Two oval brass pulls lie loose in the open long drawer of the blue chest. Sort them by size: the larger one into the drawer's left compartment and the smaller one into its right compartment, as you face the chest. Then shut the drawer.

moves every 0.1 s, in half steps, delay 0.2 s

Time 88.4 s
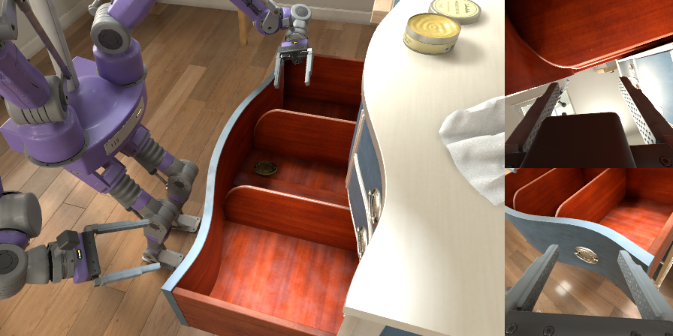C549 R444663341579544543533529410080e384571387 L521666470486530406595476478080e452586518

hold
L497500495503500500500
L493500489510500497500
L486500479520500498500
L481500470529500495500
L477500461533502493500
L478500460536502493500
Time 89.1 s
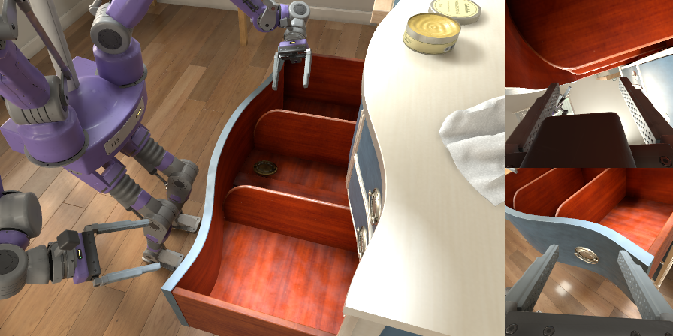C549 R445663341579544543533529410080e384571387 L519667467487540409594478476080e449582516

L480502461536500493500
L480504461537500491500
L480504461537500491500
L480504461537500491500
L483508464537502491500
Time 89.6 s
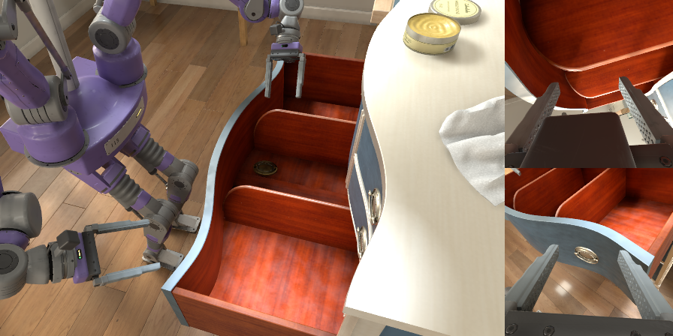C549 R444663341579544543533529410080e384571387 L513667455490571430593481467080e433569507

L484514465537502491500
L483524469537500491500
L482532471537500491500
L483540474537500491500
L483548476537500491500
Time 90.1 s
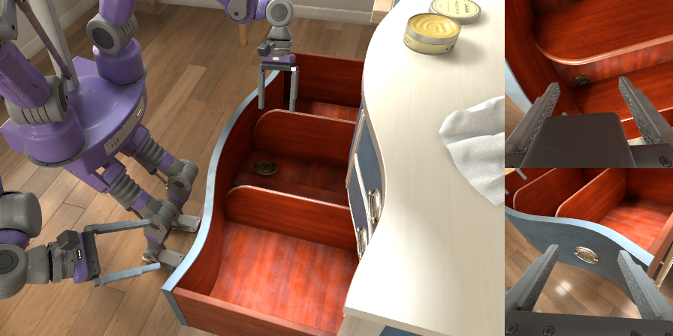C549 R444663341579544543533529410080e384571387 L508672447495591458591487461080e427566502

L482554478537500491500
L483560479537502491500
L484564482537502491500
L484568485536500490500
L484570485535500492500
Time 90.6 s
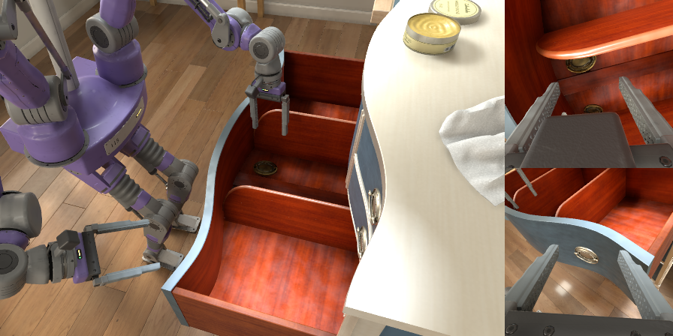C549 R444663341579544543533529410080e384571387 L504687441503600491590494456080e430570492

L483572486535500492500
L486560489529502492500
L491544493519502495500
L494524498511500499500
L498510499
